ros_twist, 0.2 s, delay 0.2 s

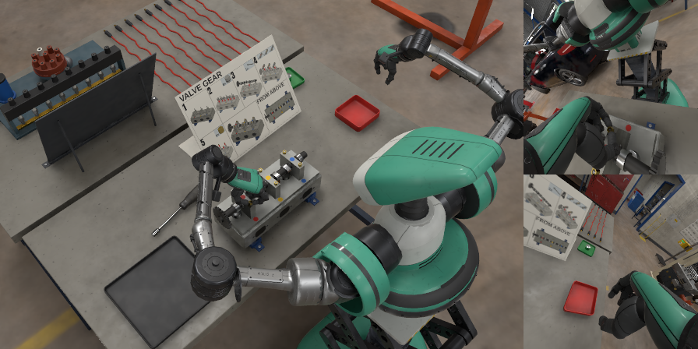R 472 -400 252, -1 0 -100, 97 -26 -1, 22, tips 15 21 124, 16 72 125, 6 44 74, -10 40 66, -21 39 60. L 424 188 154, 0 -1 -100, 62 78 0, 1, tips 17 -34 107, 18 -58 108, 6 -43 74, -10 -40 66, -22 -39 60. Base. Camera -257 697 1404, 47 -38 -80, -65 -76 -2

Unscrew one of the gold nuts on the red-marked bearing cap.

right_twist: {linear: {x: 0.000, y: 0.000, z: 0.000}, angular: {x: 0.00, y: 0.00, z: 0.00}}
right_gripper: {position: 0.022}
right_thumb: {thumb_x: 0.000, thumb_y: 0.000, thumb_z: 0.000}
right_index: {index_x: 0.000, index_y: 0.000, index_z: 0.000}
right_middle: {middle_x: 0.000, middle_y: 0.000, middle_z: 0.000}
right_ring: {ring_x: 0.000, ring_y: 0.000, ring_z: 0.000}
right_little: {little_x: 0.000, little_y: 0.000, little_z: 0.000}
left_twist: {linear: {x: 0.000, y: 0.000, z: 0.000}, angular: {x: -0.01, y: 0.00, z: -0.05}}
left_gripper: {position: 0.000}
left_thumb: {thumb_x: 0.002, thumb_y: -0.028, thumb_z: -0.012}
left_index: {index_x: 0.002, index_y: 0.011, index_z: -0.012}
left_middle: {middle_x: 0.000, middle_y: 0.001, middle_z: -0.011}
left_ring: {ring_x: 0.000, ring_y: 0.000, ring_z: -0.006}
left_little: {little_x: 0.004, little_y: 0.000, little_z: -0.010}
cmd_vel: {linear: {x: 0.000, y: 0.000}, angular: {z: 0.00}}
